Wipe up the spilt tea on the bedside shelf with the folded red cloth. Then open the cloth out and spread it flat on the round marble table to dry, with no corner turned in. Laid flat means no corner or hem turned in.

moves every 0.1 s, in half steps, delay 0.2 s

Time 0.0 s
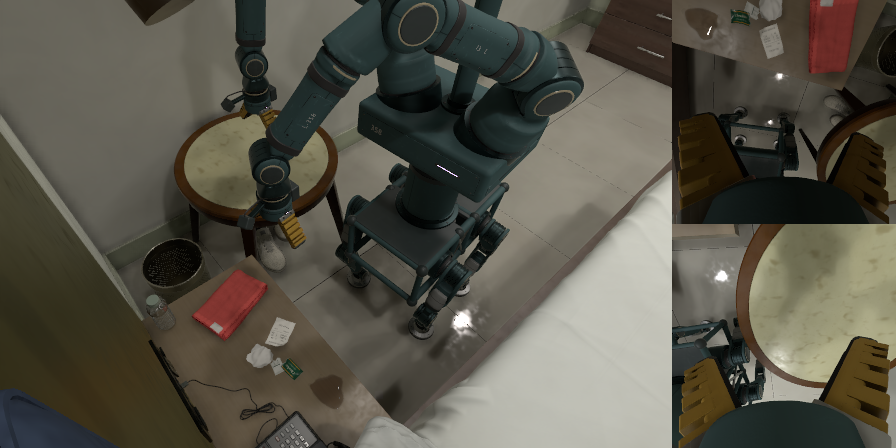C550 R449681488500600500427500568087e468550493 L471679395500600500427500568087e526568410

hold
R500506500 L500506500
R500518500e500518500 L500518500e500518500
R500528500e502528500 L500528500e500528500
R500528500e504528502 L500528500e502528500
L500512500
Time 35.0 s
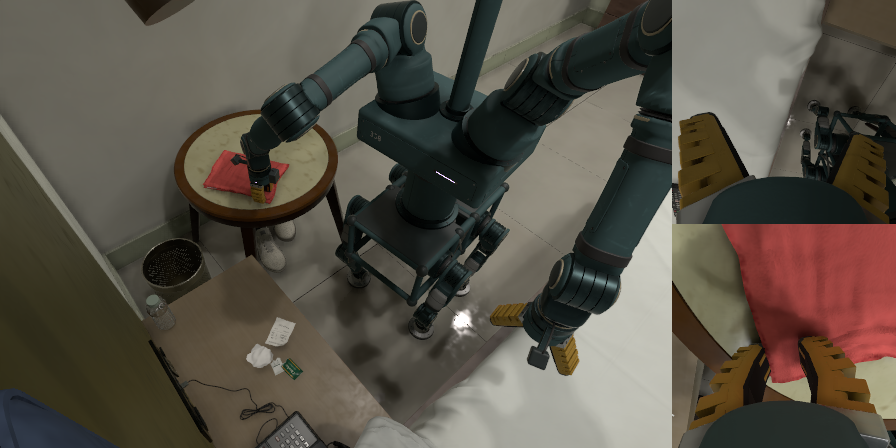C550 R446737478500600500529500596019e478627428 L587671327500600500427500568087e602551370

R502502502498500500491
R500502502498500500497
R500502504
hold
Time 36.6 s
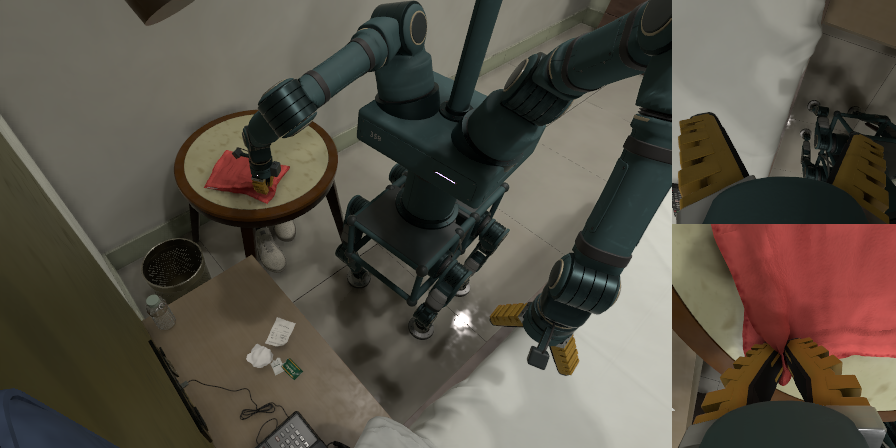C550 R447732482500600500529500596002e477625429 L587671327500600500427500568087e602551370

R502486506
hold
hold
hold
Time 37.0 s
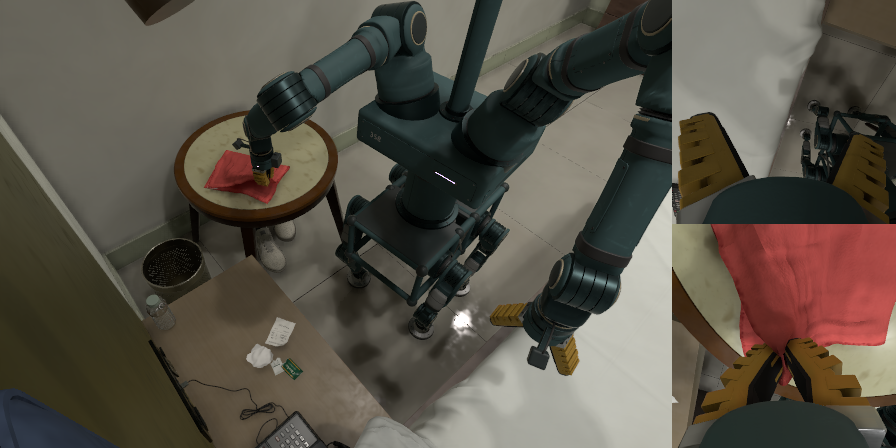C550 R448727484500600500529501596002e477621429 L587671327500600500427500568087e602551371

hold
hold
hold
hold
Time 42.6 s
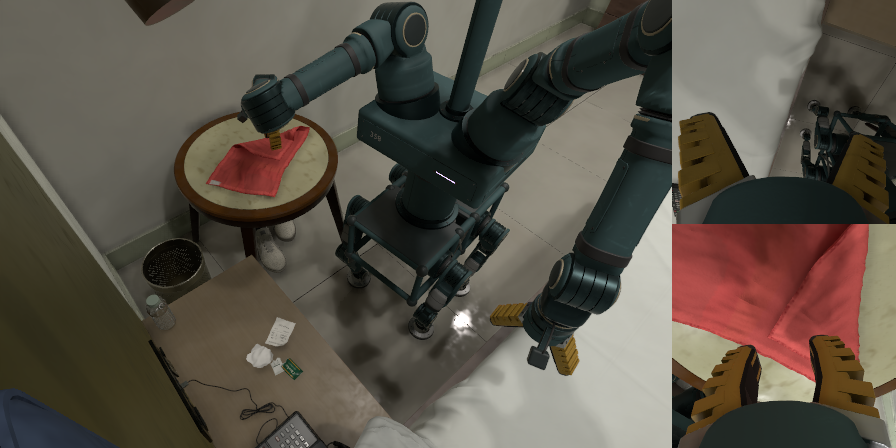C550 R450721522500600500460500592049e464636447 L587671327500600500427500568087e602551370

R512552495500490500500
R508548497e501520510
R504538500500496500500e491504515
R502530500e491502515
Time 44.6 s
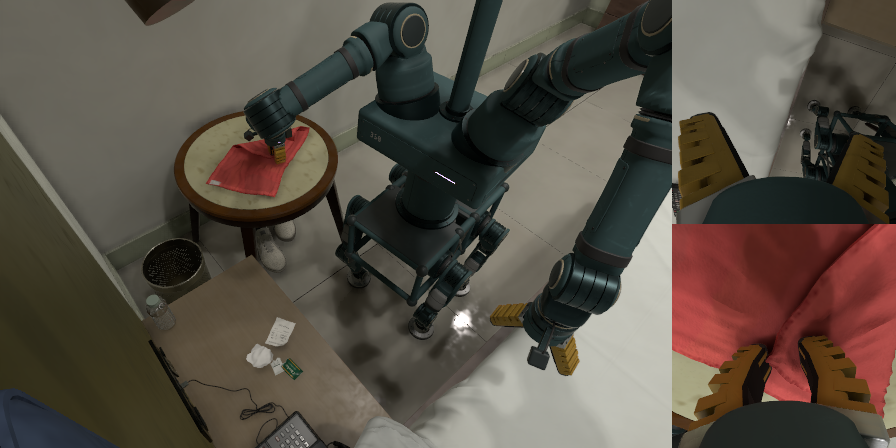C550 R452737523500600500453500588025e463645452 L587671327500600500427500568087e602551371

R500504500498500500490
R500502500498500498492
R498494502500500498493
R498484504500502500495
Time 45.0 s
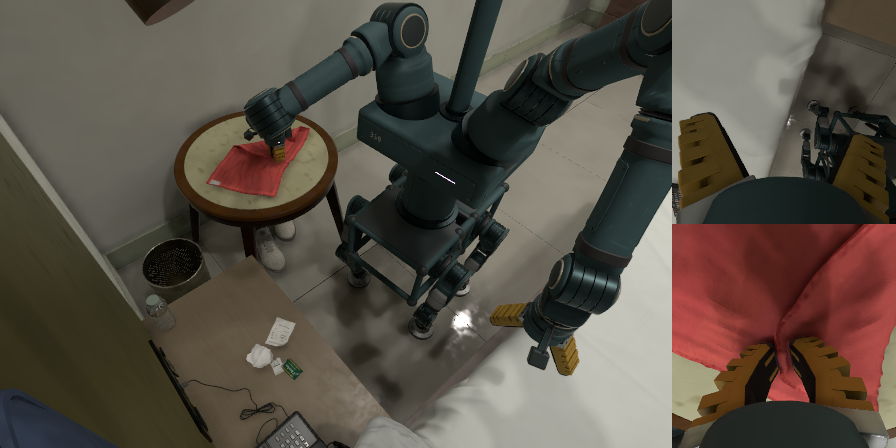C550 R452737524499600500453500588010e463645452 L587671327500600500427500568087e602551371

R497472508e496488500
R495464512500500500500e494484500
R493466511e494482500
R495476506
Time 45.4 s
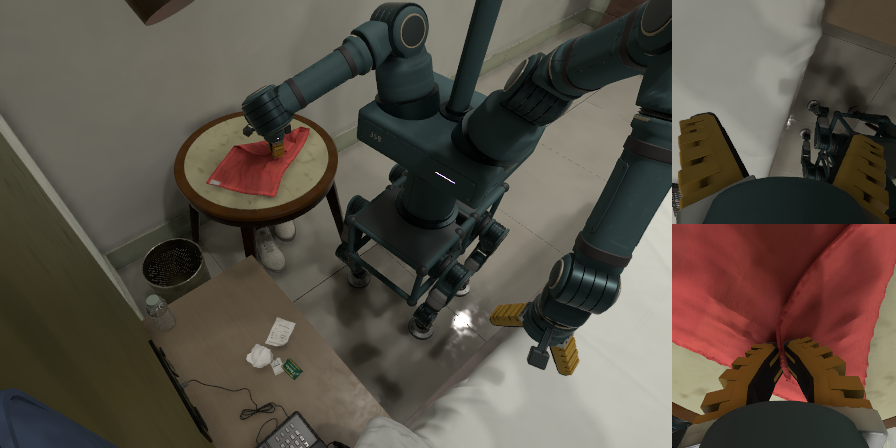C550 R451733525500600500454500589003e462643452 L587671327500600500427500568087e602551371

R498488504
hold
R500500500
hold
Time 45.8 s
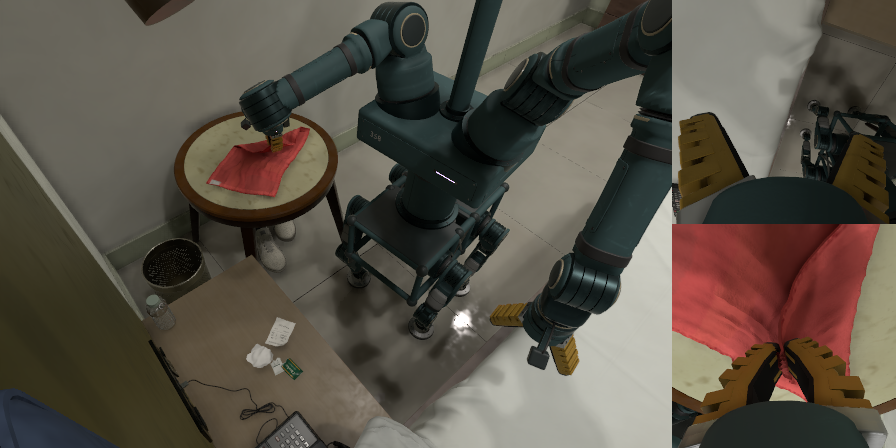C550 R451729526500600500453500588003e461640452 L587671327500600500427500568087e602551370

R498498500
R496490506
R493480515
R483466534
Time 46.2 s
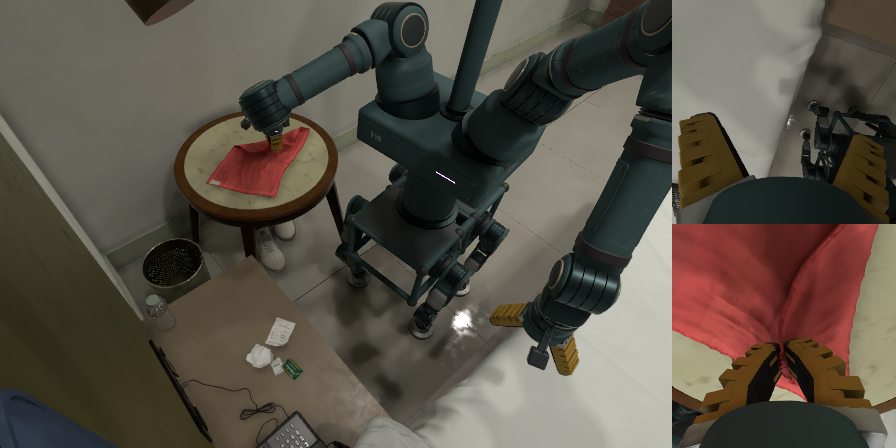C550 R450728526500600500453500588003e461640453 L587671327500600500427500568087e602551370

R474456552e475486540
R463458569e470490555
R458466578e469496567
R455480584e470500579
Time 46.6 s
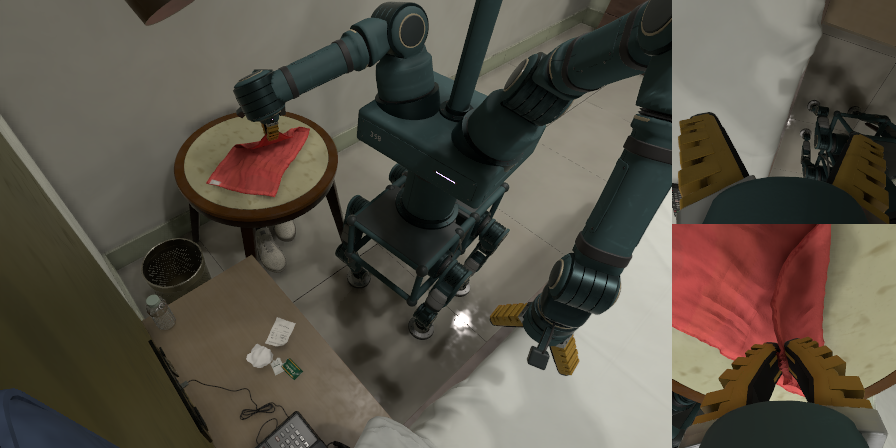C550 R446721535500600500453500588003e458637457 L587671327500600500427500568087e602551370

R453492590e475508584
R455508588e481518588
R457522586e487526591
R458538580e495532589
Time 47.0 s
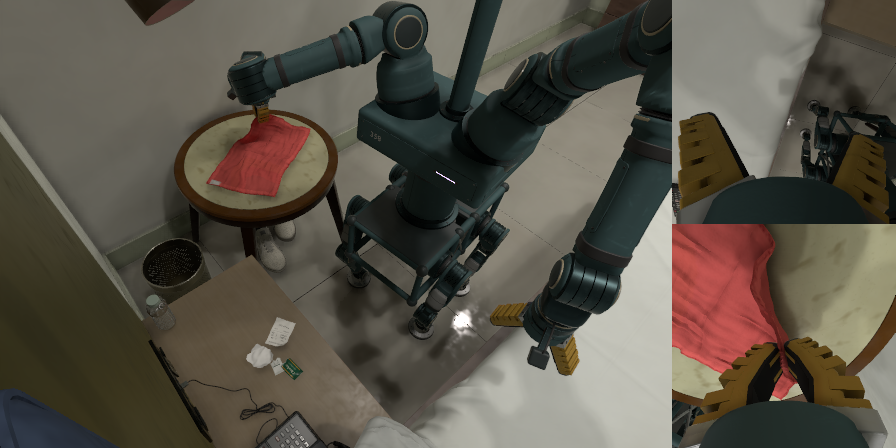C550 R437718552500600500453500588003e452637473 L587671327500600500427500568087e602551370

R462552571e503538586
R470562557e510542575
R477566542e513542565
R486554525e513532543
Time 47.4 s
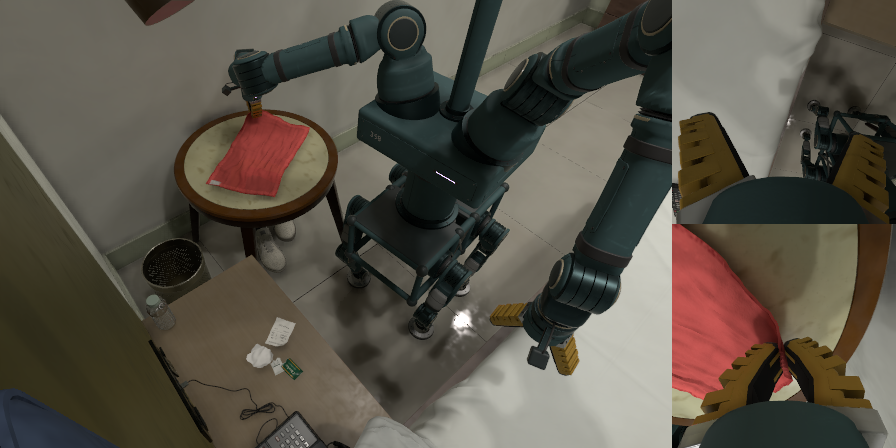C550 R428726569501600500453500588003e450643492 L587671327500600500427500568087e602551370

R493538513500500502539e510524525
R496518504
hold
hold
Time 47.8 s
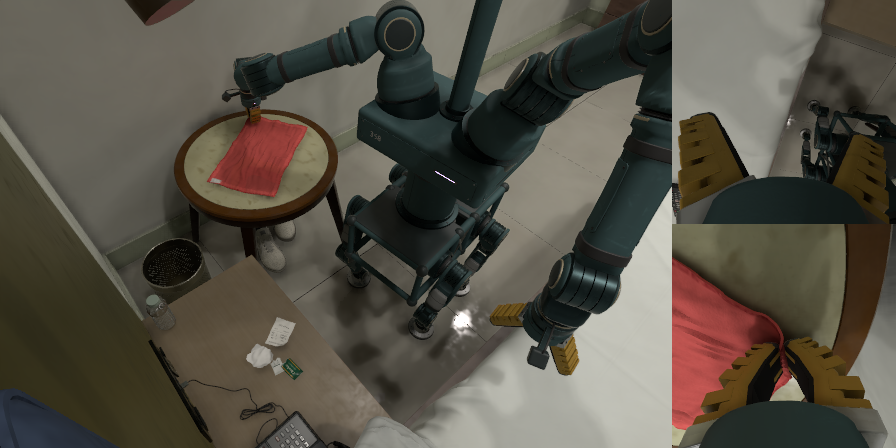C550 R426736573500600500453500588004e453650502 L587671327500600500427500568087e602551370

hold
hold
hold
hold
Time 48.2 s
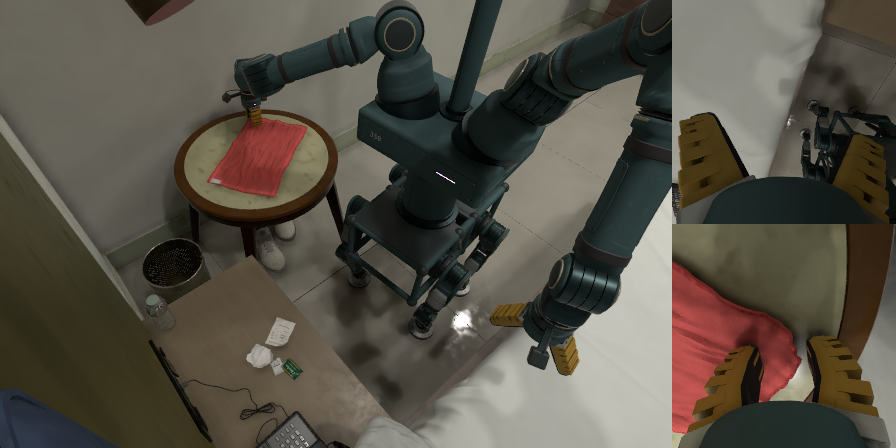C550 R426736574500600500453500588043e453651503 L587671327500600500427500568087e602551370

R496500506
R493502513
R488504525
R482504532
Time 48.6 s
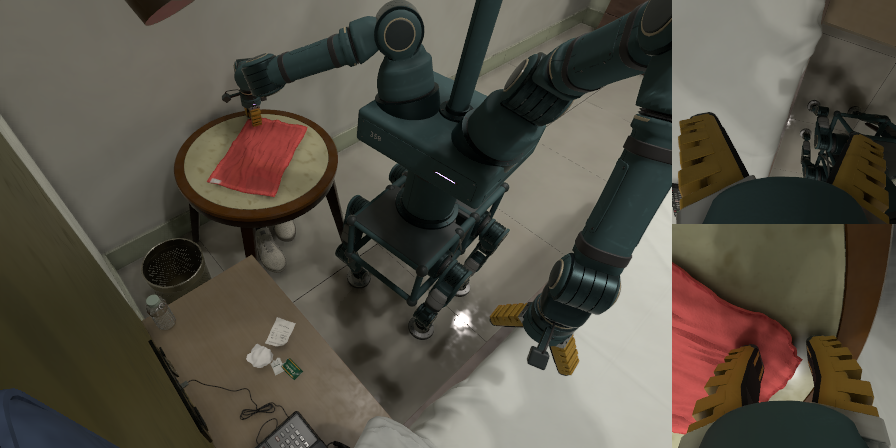C550 R425736574500600500453500588043e453651503 L587671327500600500427500568087e602551370

R481502538
R481502536
R481500534
R482498532
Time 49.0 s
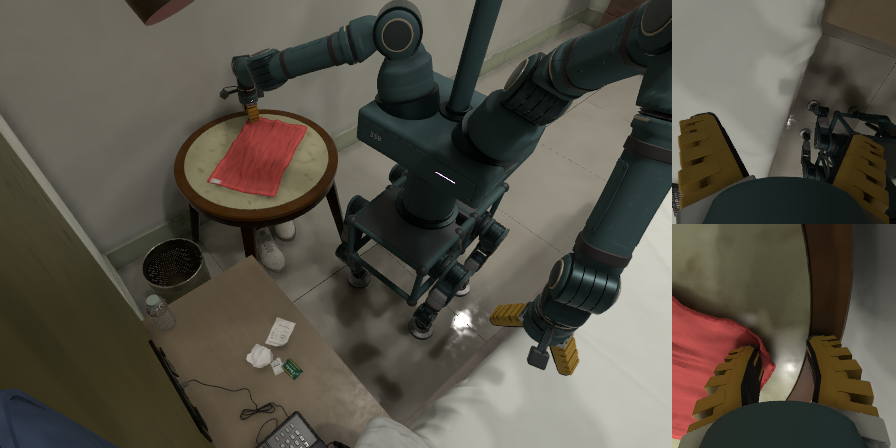C550 R422737581500600500453500588043e455652511 L587671327500600500427500568087e602551370

R486490527
R490480521
R493476513
R496482506
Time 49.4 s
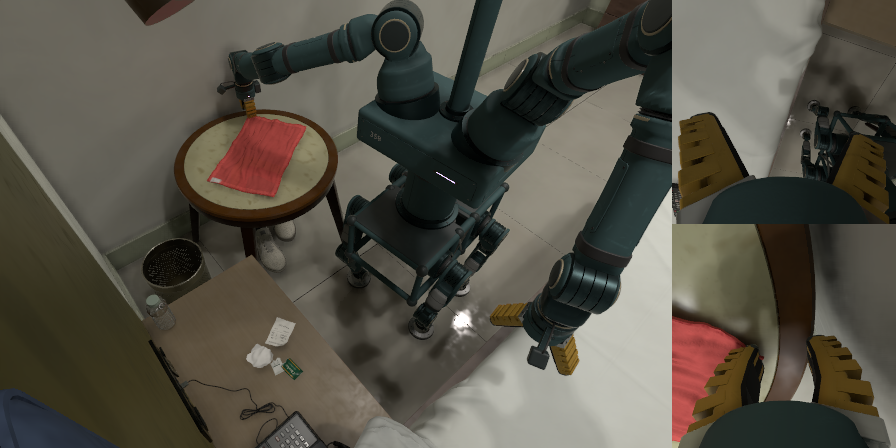C550 R418736587500600500453500588043e457652520 L587671327500600500427500568087e602551370

R498492502
hold
hold
R500500500
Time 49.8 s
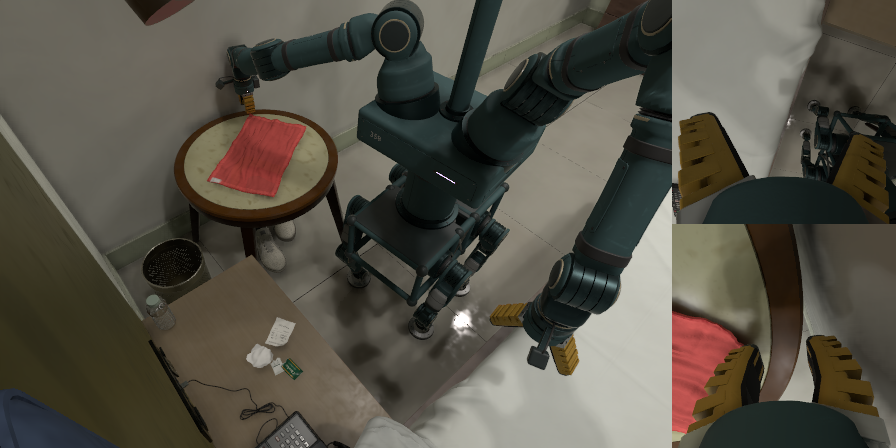C550 R418733589500600500453500588043e456650522 L587671327500600500427500568087e602551370

R500496500
R502486498
R503472492500500500540
R514452473500500500540
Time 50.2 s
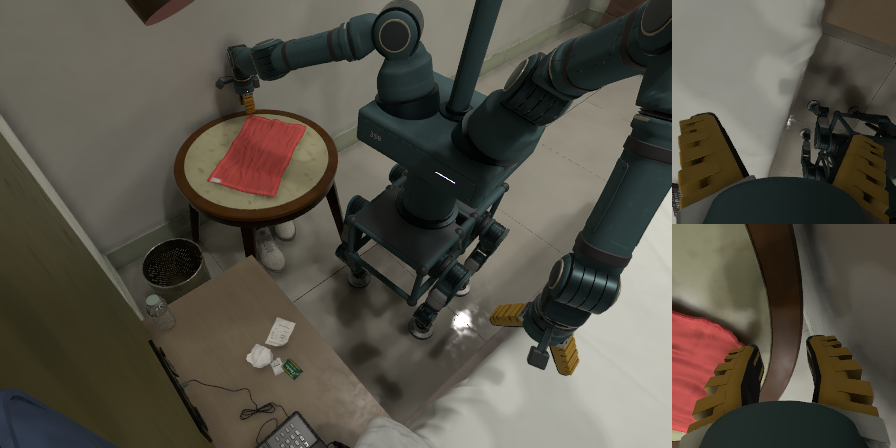C550 R418732589500600500453500588043e456650521 L587671327500600500427500568087e602551370

R524442454500500500540e471468418
R534446429500500500540e474468396
R543458416500500498536e483470389
R550470404e491472384
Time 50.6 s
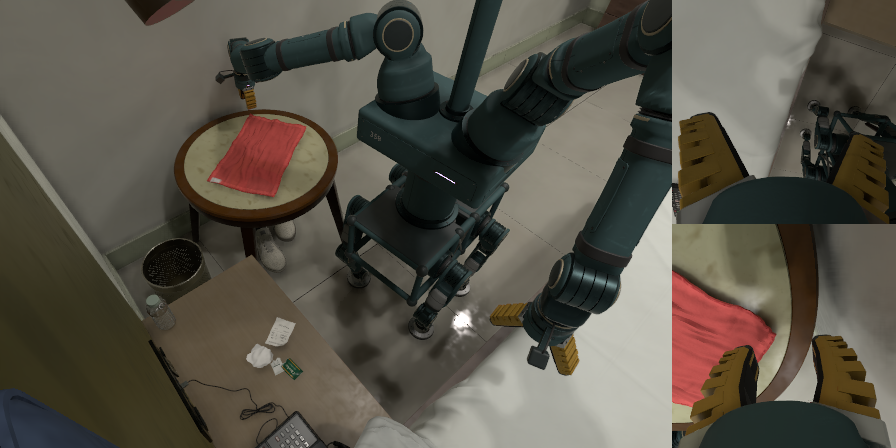C550 R421722582499600500453500588062e452644511 L587671327500600500427500568087e602551371

R552478401e499476390
R554482397e507478389
R552480398e513476393
R552480401e520476398
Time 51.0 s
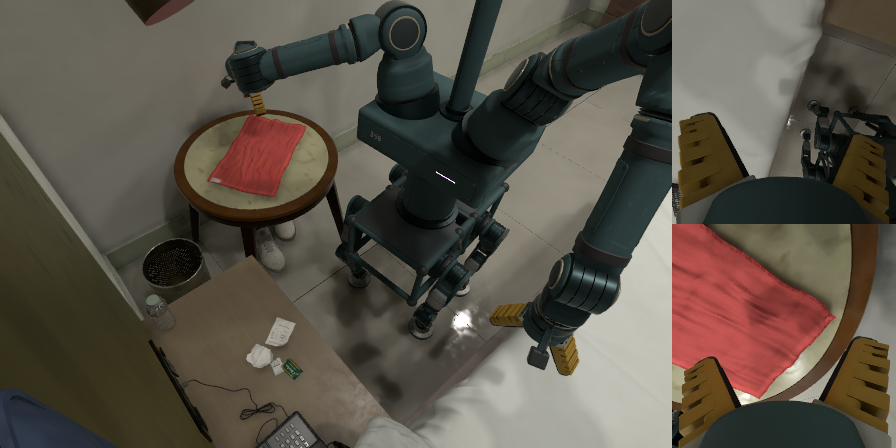C550 R431716562499600500453500588087e449638488 L587671327500600500427500568087e602551370

R552482401e526476402
R554482399e532472401
R550482402e538472405
R550480402e545468406
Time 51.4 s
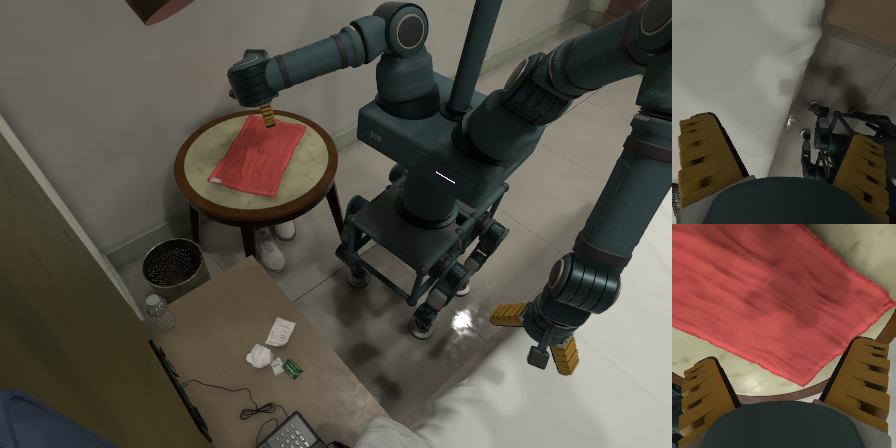C550 R443712541500600500453500588087e453633465 L587671327500600500427500568087e602551371

R552480401e553468405
R552480399e559464409
R552482399e567466412
R550480400e575460414
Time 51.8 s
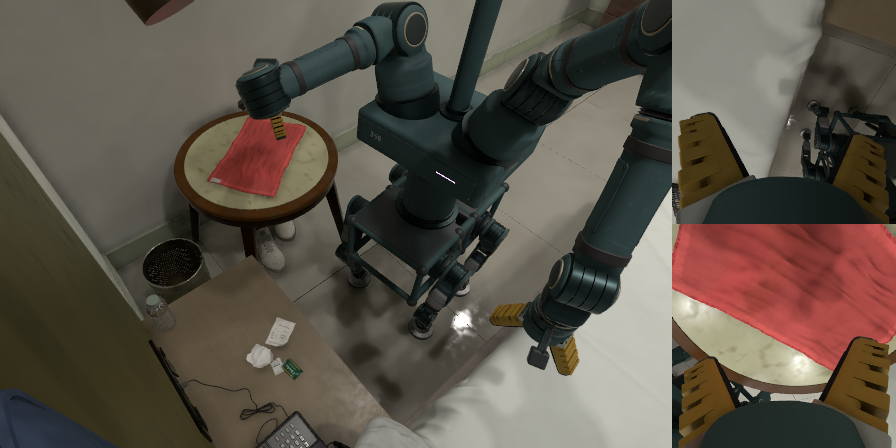C550 R453708520500600500453500588087e463627445 L587671327500600500427500568087e602551370

R550480404e580460423
R552480399e590452423
R550482404e593450434
R550482404e599444440
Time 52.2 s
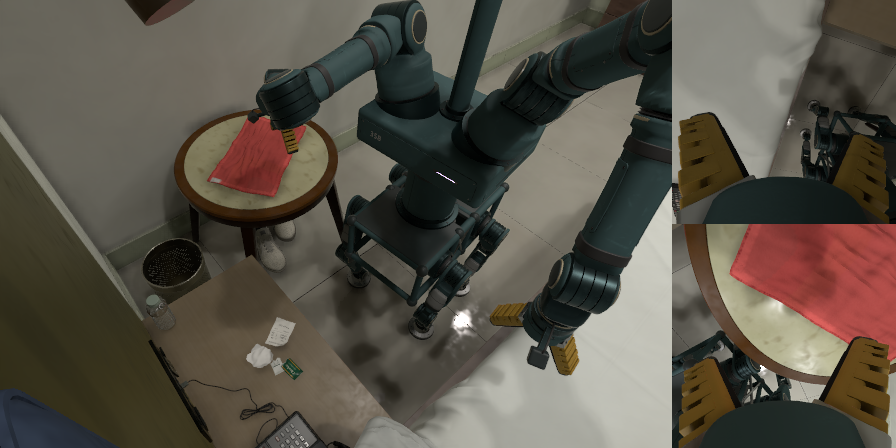C550 R464703499500600500453500588087e479618427 L587671327500600500427500568087e602551370

R545482414e596450452
R533488435
R521492458
R510496479
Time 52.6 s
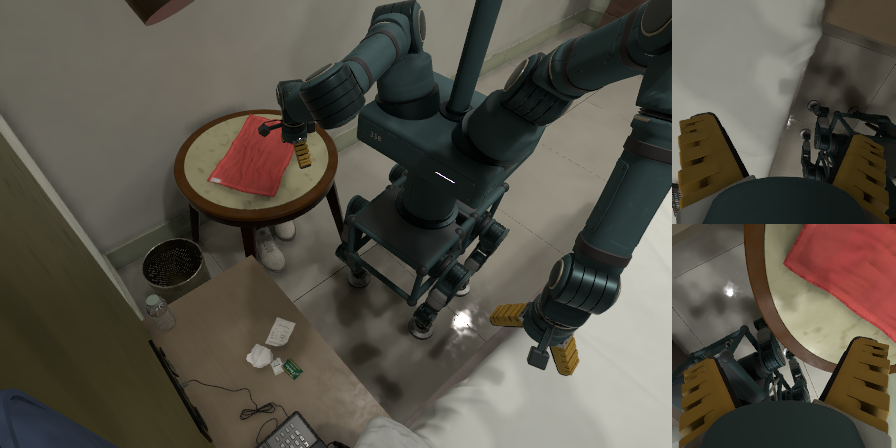C550 R474700480500600500453500588087e499608414 L587671327500600500427500568087e602551370

hold
hold
hold
R500500500
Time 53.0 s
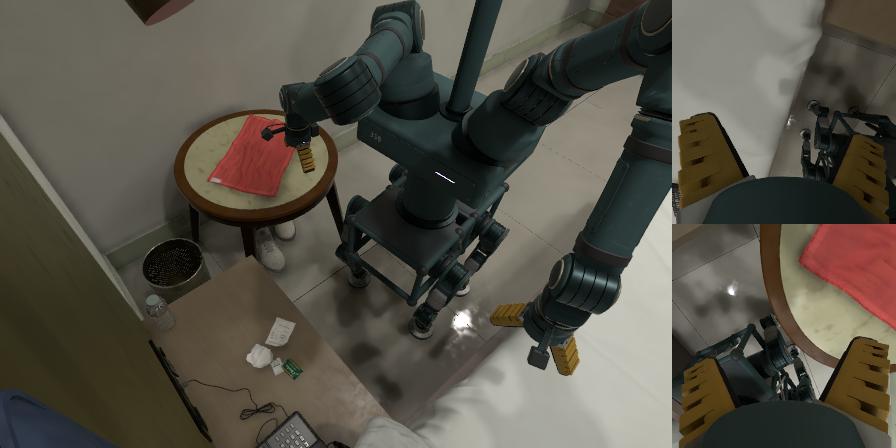C550 R476699476500600500453500588087e506604412 L587671327500600500427500568087e602551371

hold
hold
hold
hold
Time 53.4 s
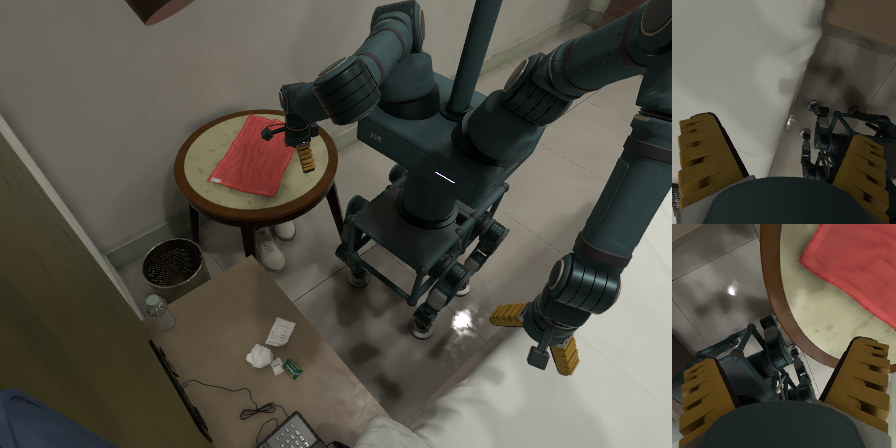C550 R476699476500600500453500588087e505604412 L587671327500600500427500568087e602551371

hold
hold
hold
hold
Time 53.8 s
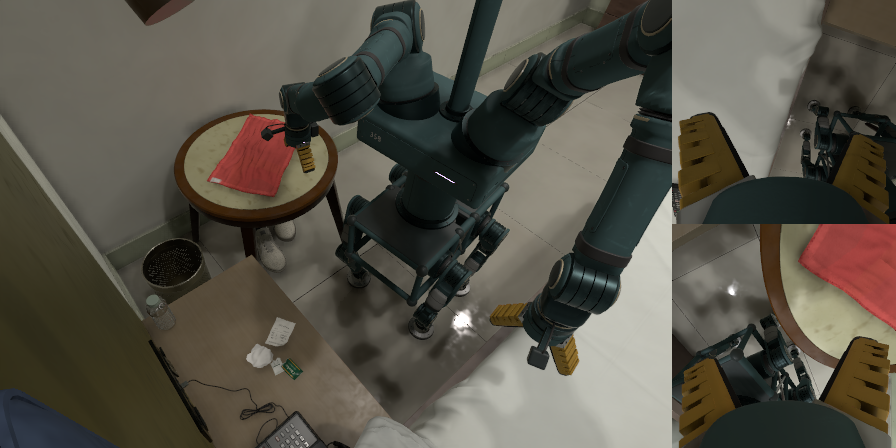C550 R476699476500600500453500588087e505604412 L587671327500600500427500568087e602551371

hold
hold
hold
hold
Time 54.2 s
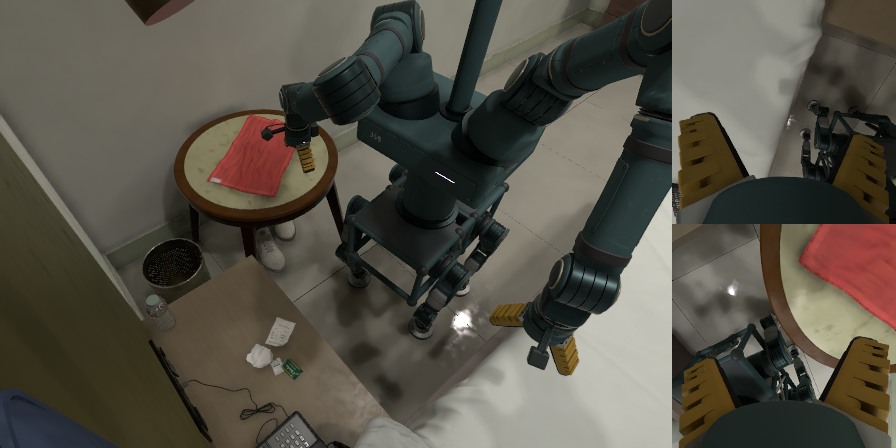C550 R476699476500600500453500588087e505604412 L587671327500600500427500568087e602551371

hold
hold
hold
hold
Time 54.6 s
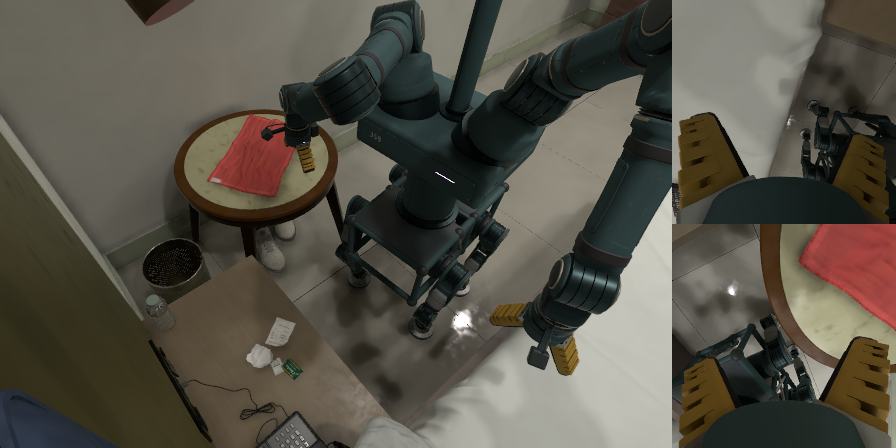C550 R476699476500600500453500588087e505604412 L587671327500600500427500568087e602551371

done
